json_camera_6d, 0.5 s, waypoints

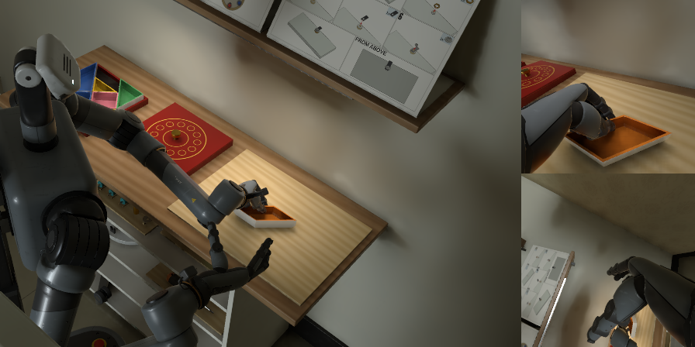R -43 127 1292, 13 -77 62, 91 35 24, 96, tips 17 -13 122, 29 106 123, 6 107 125, -18 107 121. L 5 97 1863, 44 61 66, 10 70 -71, 0, tips 16 -41 123, 24 -54 124, 6 -54 125, -13 -40 62. Base. Camera 1399, 12 -71 -69
{"right": {"position": [-0.043, 0.127, 1.292], "rotation": [0.403, -0.535, -0.743, 0.906, 0.345, 0.243], "gripper": 0.096, "thumb": [0.017, -0.013, 0.122], "index": [0.029, 0.106, 0.123], "middle": [0.006, 0.107, 0.125], "ring": [-0.018, 0.107, 0.121]}, "left": {"position": [0.005, 0.097, 1.863], "rotation": [0.891, -0.380, -0.250, 0.097, 0.695, -0.712], "gripper": 0.000, "thumb": [0.016, -0.041, 0.123], "index": [0.024, -0.054, 0.124], "middle": [0.006, -0.054, 0.125], "ring": [-0.013, -0.040, 0.062]}, "base": [0.000, 0.000, 0.000]}

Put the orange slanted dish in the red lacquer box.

{"right": {"position": [-0.042, 0.127, 1.293], "rotation": [0.403, -0.535, -0.743, 0.907, 0.345, 0.243], "gripper": 0.096, "thumb": [0.017, -0.013, 0.122], "index": [0.029, 0.106, 0.124], "middle": [0.006, 0.107, 0.125], "ring": [-0.018, 0.107, 0.121]}, "left": {"position": [0.011, 0.067, 1.834], "rotation": [0.894, -0.351, -0.279, 0.048, 0.694, -0.718], "gripper": 0.000, "thumb": [0.022, -0.075, 0.105], "index": [0.023, -0.037, 0.116], "middle": [0.006, -0.036, 0.114], "ring": [-0.013, -0.041, 0.058]}, "base": [0.000, 0.000, 0.000]}
